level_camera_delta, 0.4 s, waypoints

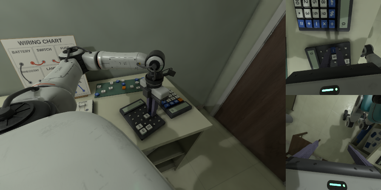R 444 109 -241, 0 100 0, -66 0 75, 128. L 44 398 343, 0 100 0, 60 0 -80, 20. Base. Head 49 40. Camera 434, 0 64 77, 100 0 0

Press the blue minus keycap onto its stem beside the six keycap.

R500500500 L500500500500500500515 B500500500
